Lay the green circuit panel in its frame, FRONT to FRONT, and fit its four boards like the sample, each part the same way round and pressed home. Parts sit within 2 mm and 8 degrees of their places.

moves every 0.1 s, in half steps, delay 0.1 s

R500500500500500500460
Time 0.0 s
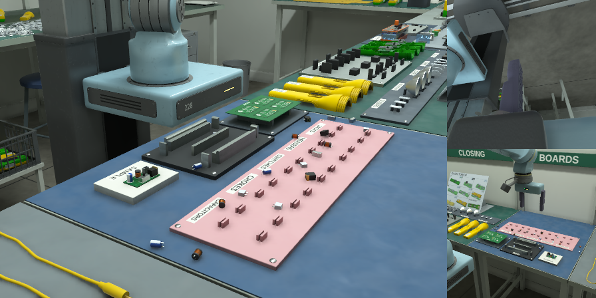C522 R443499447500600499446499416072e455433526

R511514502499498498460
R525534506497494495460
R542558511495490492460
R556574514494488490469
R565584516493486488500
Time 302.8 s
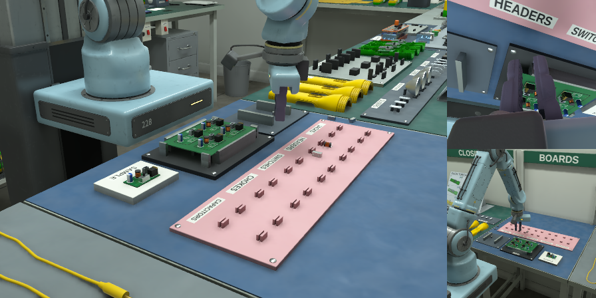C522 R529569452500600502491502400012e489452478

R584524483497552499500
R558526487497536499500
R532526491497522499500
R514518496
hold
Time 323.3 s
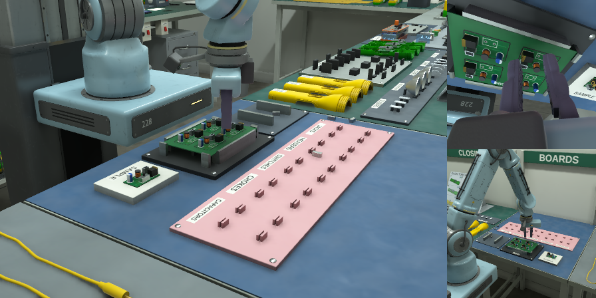C522 R504567440500600500489500401021e476447474

R555510489500586500500
R556510488500586500500
R557508490500586500500
R556508488500588500500
R556508488500588500500
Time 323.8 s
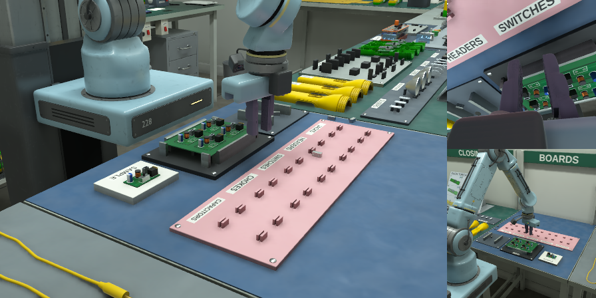C522 R519569438501600500420501440021e491453478

R555510489500586500500
R557512490500586500500
R555510489500582500500
R550512490500576500500
R542514492500566500500
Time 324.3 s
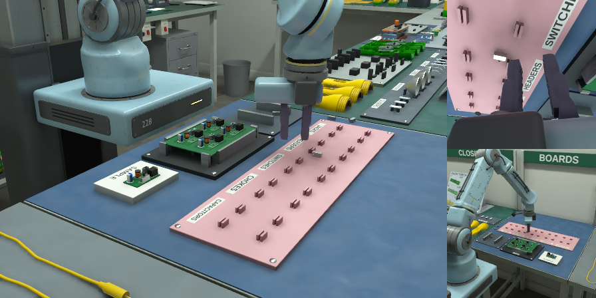C522 R534572435501600500401501516021e507462485

R529520493500548500500
R518522495500530500500
R509514499500516500500e519518507
hold
R500500500
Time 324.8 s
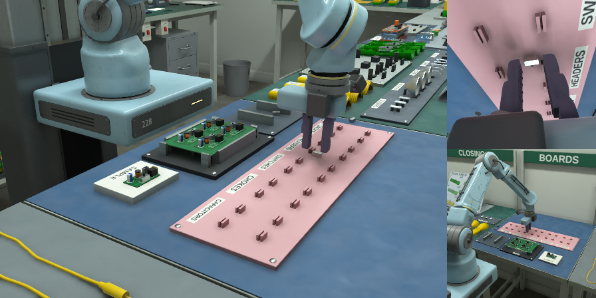C522 R542576434501600500415500553021e515470488

hold
hold
R499506498
R499514498
R497518499498500501500
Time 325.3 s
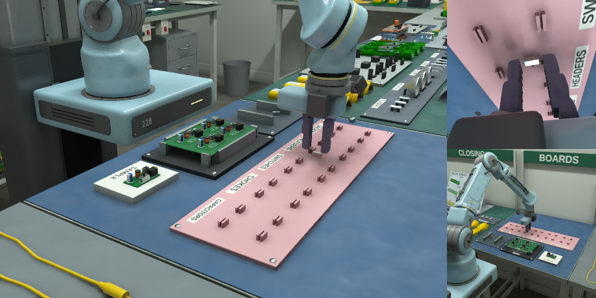C522 R542577434501600500416501554021e516471488

R498514501
R498508501
hold
hold
R500500500500500500479
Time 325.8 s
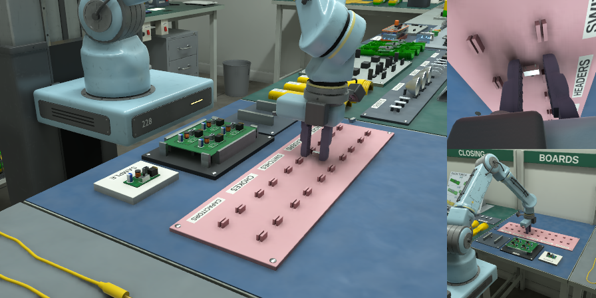C522 R541580434500600499416501554021e517472487

hold
hold
hold
hold
hold
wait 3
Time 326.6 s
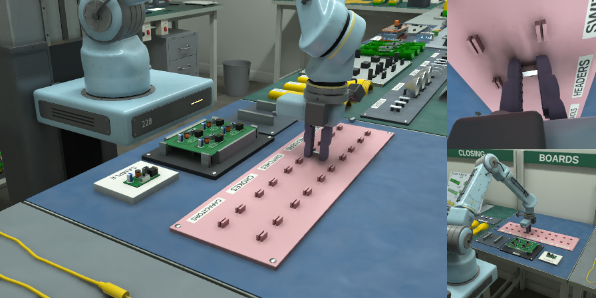C522 R541580434500600499416501554015e517472487

hold
hold
hold
R502486499
R501472497500496500500
R495468489500478500500
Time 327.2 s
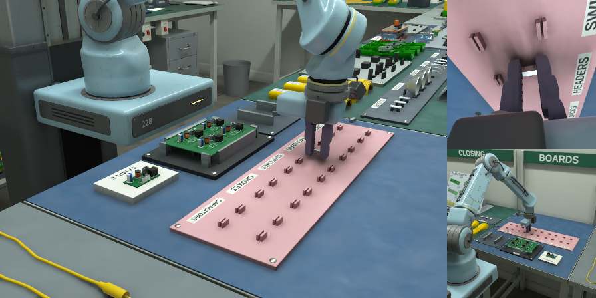C522 R542578433500600499415501553014e516472488

R491472475500458500500
R488486463500438500500
R487500456500426500500
R487510456500428500500
R488516463500436500500
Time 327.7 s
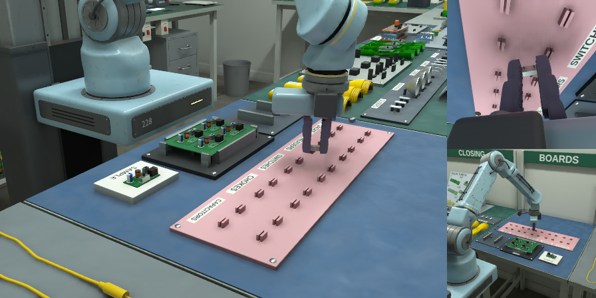C522 R539574425500600499400501506014e510468480

R492528477500456500500
R497532488500478500500
R498524494500490500500
R500508500500498500510
R498500501500500500506
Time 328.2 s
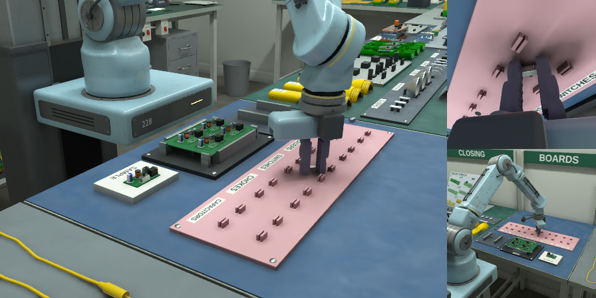C522 R537580420501600499403500477014e508472471

R500500500
hold
hold
hold
R501496502489502498500
R502494503475502494500
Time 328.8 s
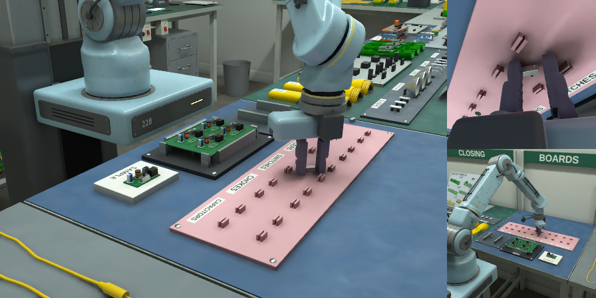C522 R537580420501600499403500477021e508472471

R503494505461500491500
R500494504451500491500
R499494506450500489500
R500494504453502489500
R499496503461502491500
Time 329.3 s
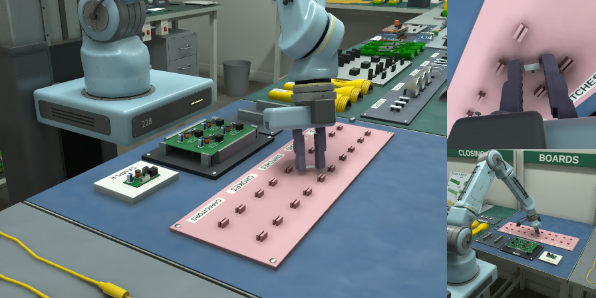C522 R538578421509593465403501478021e511467484

R500498504470500493500
R498498501483500496500
hold
hold
hold
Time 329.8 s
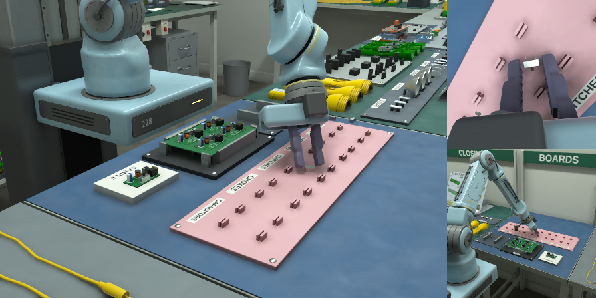C522 R538577422513583445402501478021e515468493

R500504500
R500508500498500501500
hold
hold
hold
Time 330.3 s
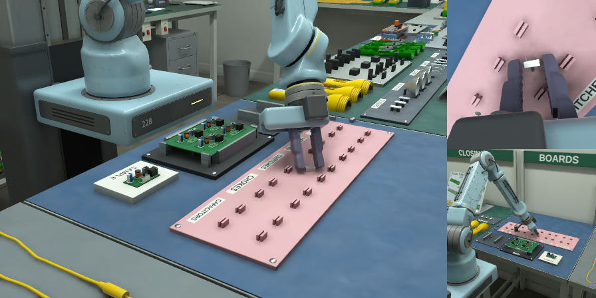C522 R538578422513582445402501478021e516469493

R500500500500500500479
hold
hold
hold
hold
hold
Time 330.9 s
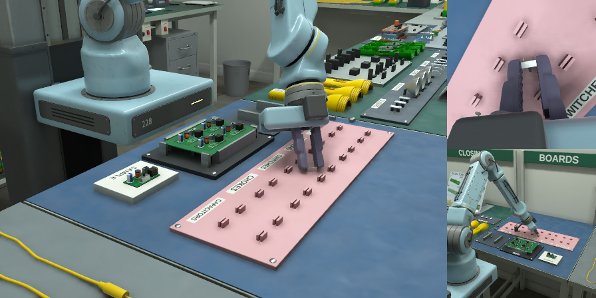C522 R538578422513582445402501478015e516469493

hold
hold
R499486498
R499474498503498501500
R496470500515492505500
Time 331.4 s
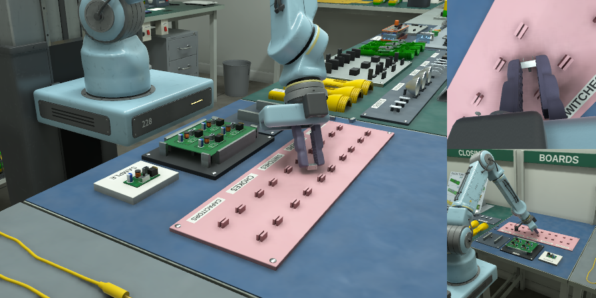C522 R538577422513582445402501478014e516468494

R493474500529486508500
R491482501541480512500
R490488499547476515500
R488494500551474517500
R488496500552472522500
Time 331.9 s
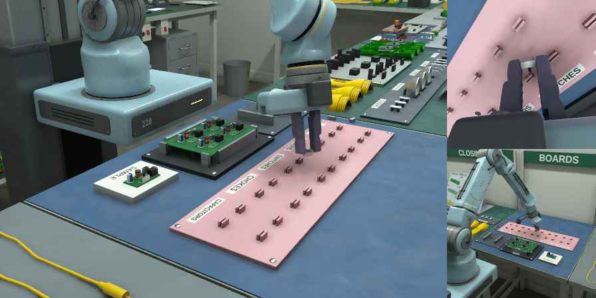C522 R535571422510596475407500463014e504461482

R488500500551472525500
R489502502548472527500
R489502502546474528500
R489502502543476530500
R488502500541476531500
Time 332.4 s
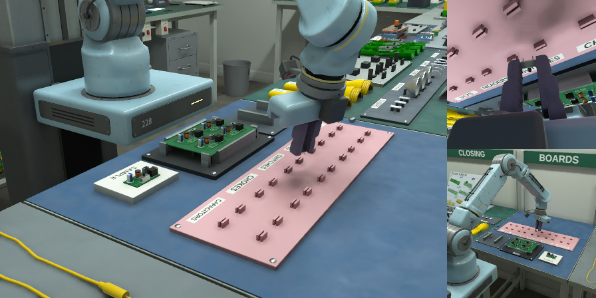C522 R532571422486597519420500440014e501470465

R489502502540474534500
R489502502540474536500
R490504504535476537500
R488504503532478536500
R490506504529480534500
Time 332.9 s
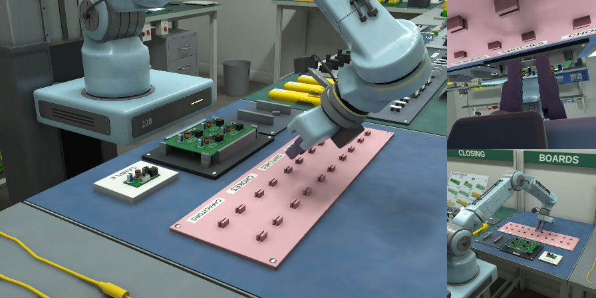C522 R529572422449576541436500423014e509490456

R492510503522482531500
R495518503514486522500
R498520504509492514500
R498512501
hold
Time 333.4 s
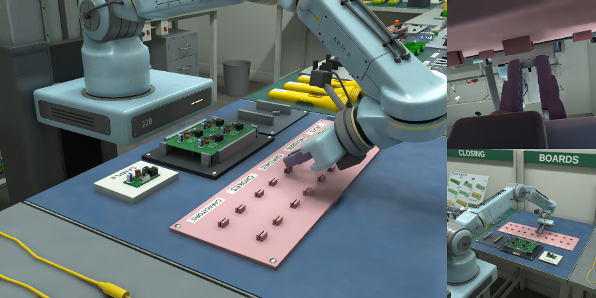C522 R528575422430557544447499415014e515507454

hold
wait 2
R500504500
R500506500
R500506500
hold
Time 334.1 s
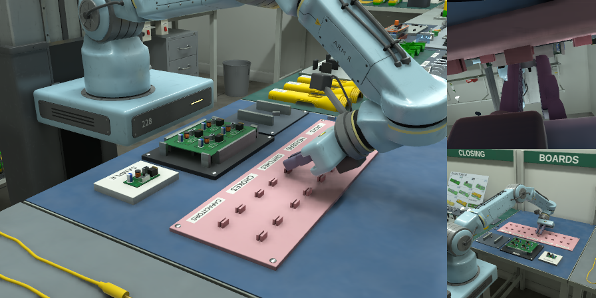C522 R527576422430557544447499416014e515509453

R500504500
R500504500
R500504500
hold
hold
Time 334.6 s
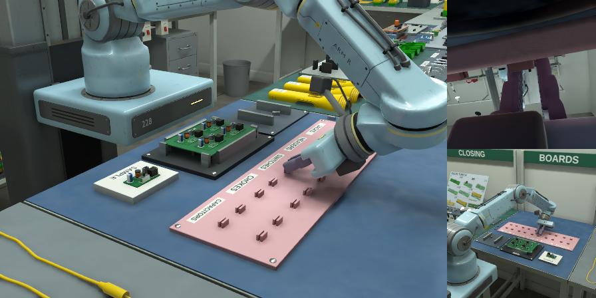C522 R527577422430557544446499416014e515509453

R500500500500500500510
R501500502500500500506
hold
hold
hold
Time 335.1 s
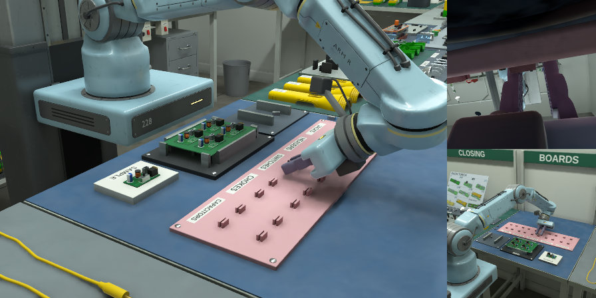C522 R528577423430557544446499416021e515509453

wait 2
R498496501494500490500
R498494501487500480500
R498492501483500473500
R502498499480500468500
R503496501476500463500
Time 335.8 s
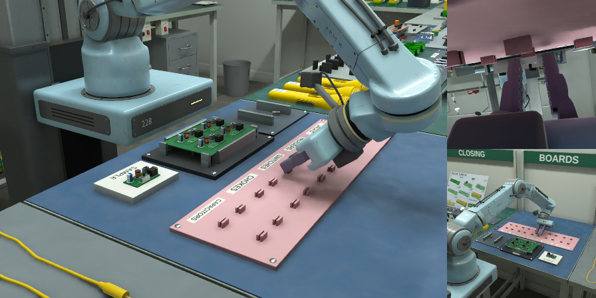C522 R527576423438568539447500415021e513499455

R501496502474500459500
R501496502472500459500
R500496500472500459500
R502496499472500456500
R501496497473500458500
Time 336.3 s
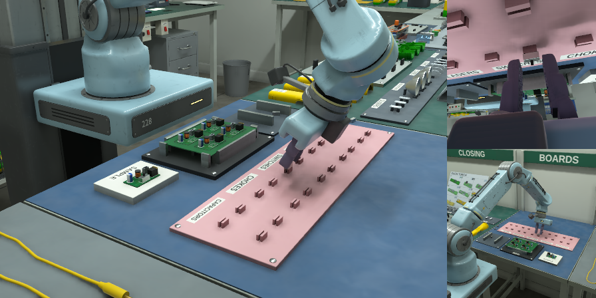C522 R528576423468592520446500416021e502476460

R501496497474500462500
R498498494478500469500
R494498490486500478500
R495500492493500488500
hold
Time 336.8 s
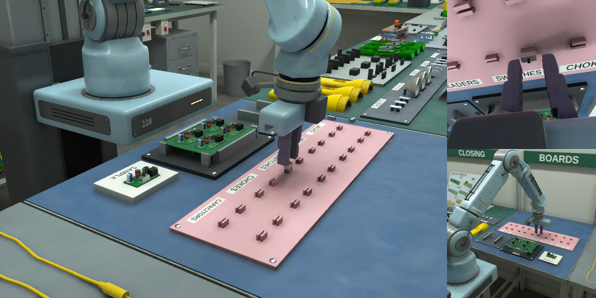C522 R527575422499600501446500416021e491463462

hold
hold
R501506497
R500508496
R498506497498502501500
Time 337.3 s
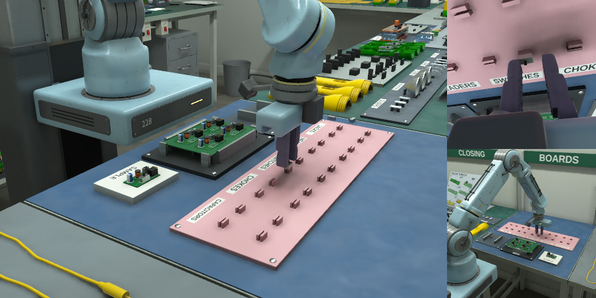C522 R527575421501600500446500416021e491463462

hold
R501500502500500500500
R500500500
R500500500500500500479
hold
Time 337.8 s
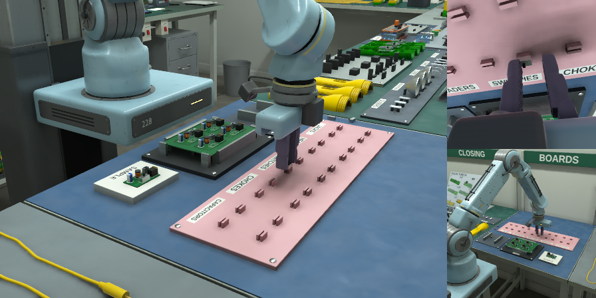C522 R527576421501600499445500416021e491463462

hold
hold
hold
hold
hold
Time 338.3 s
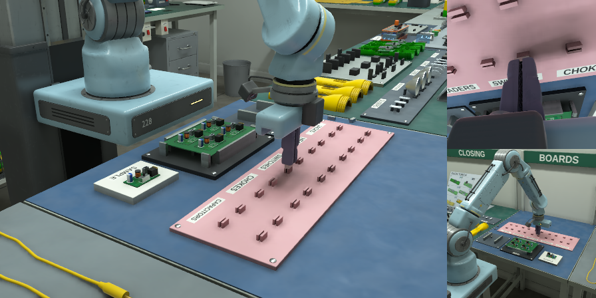C522 R527576421501600499445500416001e491463462

hold
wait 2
R500486500
R496472500
R481466507
R463470516
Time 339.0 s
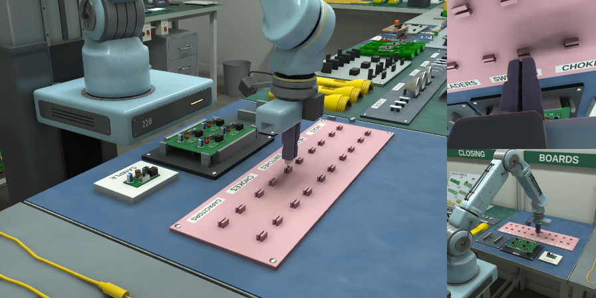C522 R526573421501600499445500416001e490462463

R442478527
R426486537500498500500
R417494541
R419498540
R429502533501498502500
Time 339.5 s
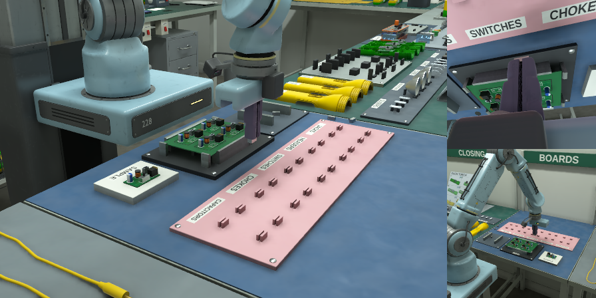C522 R510568429501600499446499416001e480452468

R443504529
R464514518
R482520509
R492516503
hold
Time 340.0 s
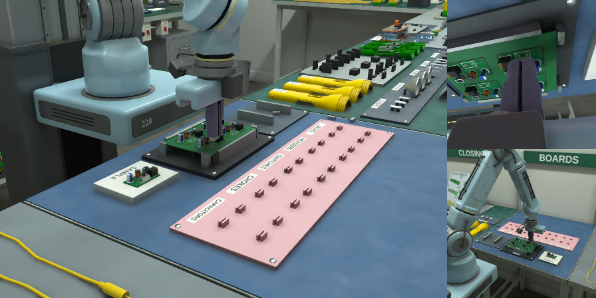C522 R497570435500600499447499415001e474449469

hold
hold
hold
R502502499501500497500
R503504501
R500506500
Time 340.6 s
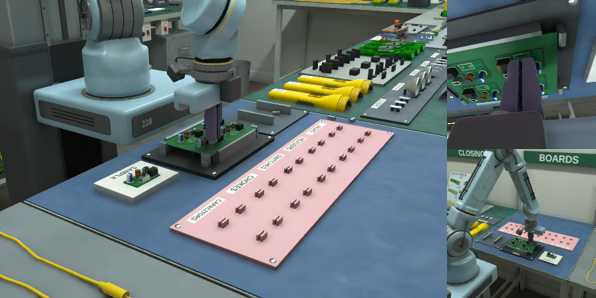C522 R497571435501600500447500415001e474449468

R500506500
R500508500
R500512500
R500500500
hold
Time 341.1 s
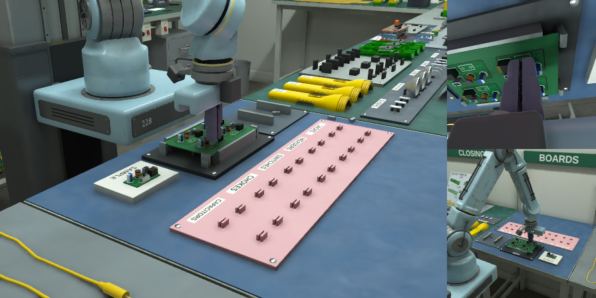C522 R497572435501600499447500415001e474449467

hold
hold
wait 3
R499500498498500501500
hold
R498502501
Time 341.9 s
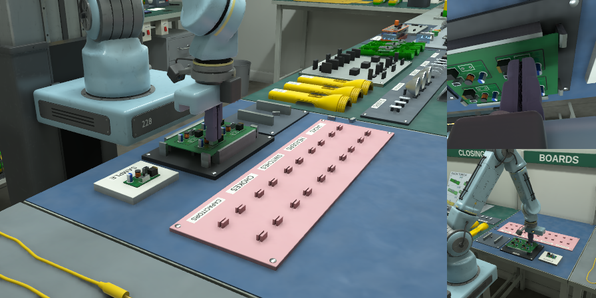C522 R497572435501600499447500415001e474449468

R498504501
R500508500
R500510500
R500500500
hold
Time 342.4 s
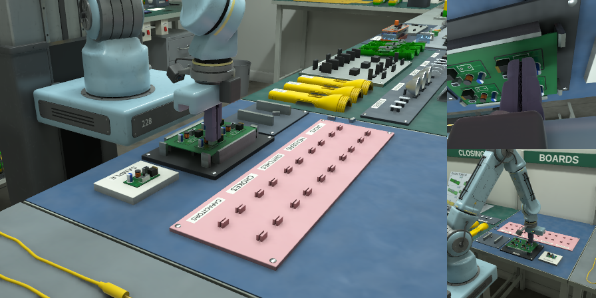C522 R497572435501600499447499416001e474449468

hold
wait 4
R501500502
R501500502501502502500
R500502500
R500504500
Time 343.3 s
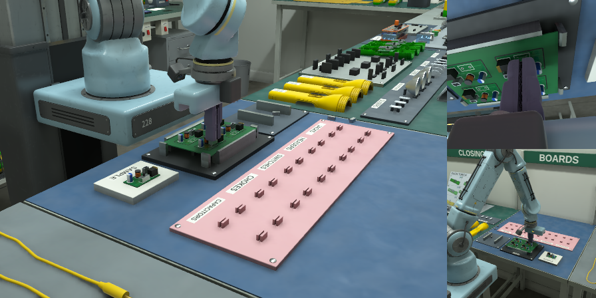C522 R497572435500600499446499416001e474449468

R500506500
R500508500
R500508500
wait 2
R500504500
R500500500500500500510
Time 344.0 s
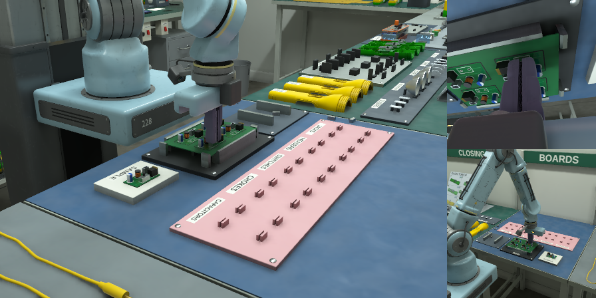C522 R497573435500600499446499416001e475450467

R501500502500500500507
hold
R500500500
hold
hold
hold
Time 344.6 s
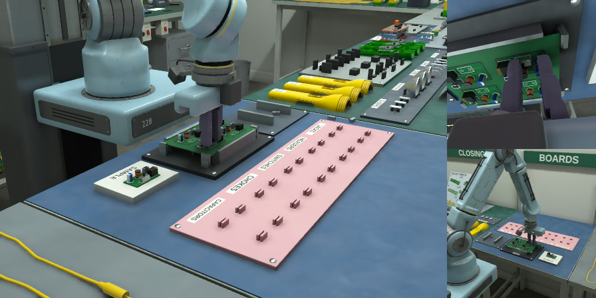C522 R497573435500600499446499416016e475450468

hold
hold
R500498500
R501492502
R502476503
R506462506500500500508
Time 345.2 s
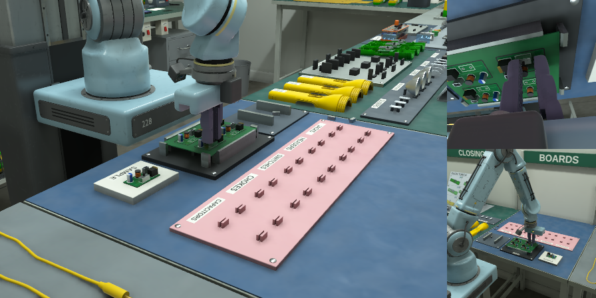C522 R497571435500600499446499416013e475449468

R522462517
R543472530500502500500
R567488545500504500500
R580502556500506500500
R590512564500506500500
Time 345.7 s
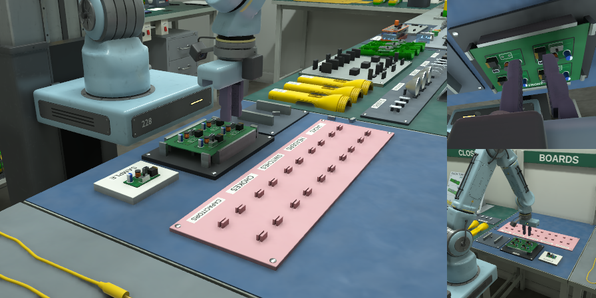C522 R508564443500600499444499417021e476445477

R592514563502506499500
R593514564502506499500
R591514561500506500500
R590514564500504500500
R589514562500504500500
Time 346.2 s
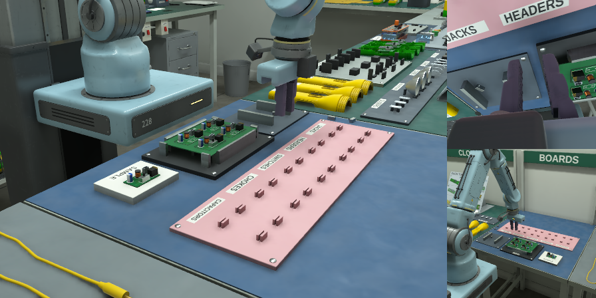C522 R532568461500600500439500420021e492450486

R588514560499506498500
R589516562502506499500
R588516560502506499500
R586514557500506500500
R575514552
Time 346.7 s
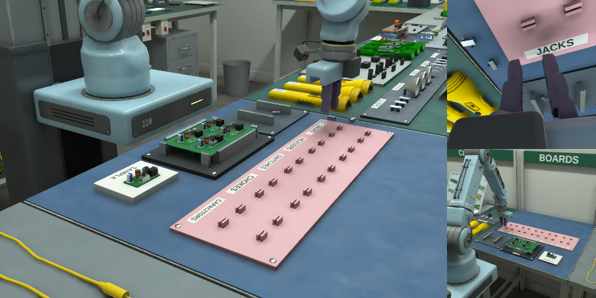C522 R556572478501600500435501424021e506457497

R563518543499504498500
R541522528
R526522519
R511514507
hold
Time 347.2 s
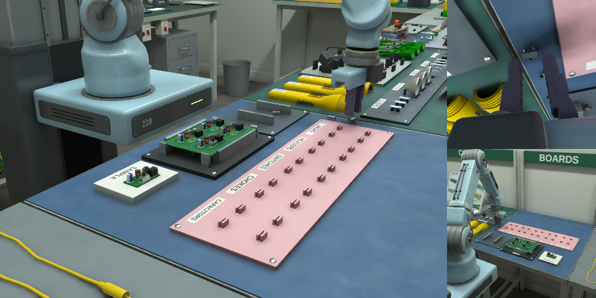C522 R569577487501600500434500425021e516465504

R500500500
hold
hold
R499506498
R499514498501502502500
R499518498
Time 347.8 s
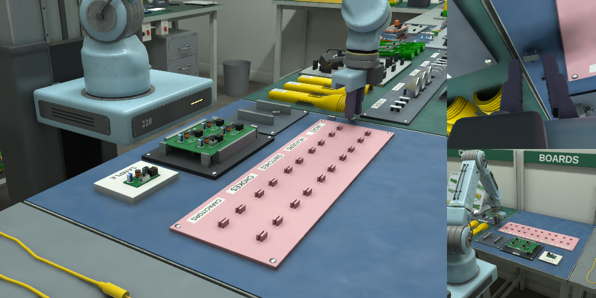C522 R569578487501600500434501425021e516466504

R499516498
hold
hold
R500500500
R500500500500500500479
hold
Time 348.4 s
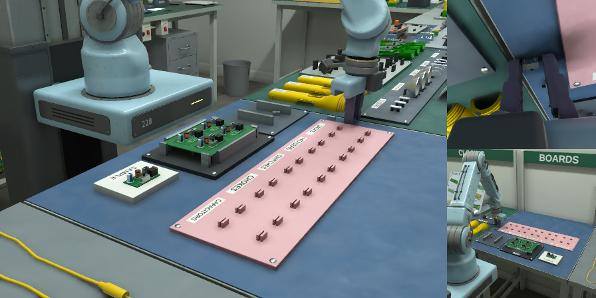C522 R569581487500600500433500426021e518468503

hold
hold
hold
hold
hold
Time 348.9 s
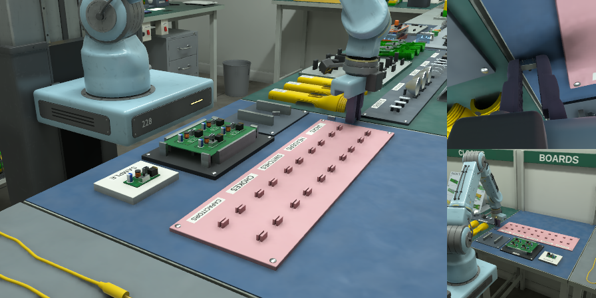C522 R569581487500600500433500426014e518468503

hold
R500486500
R500474496
R493466478500496500500
R485470457500490500500
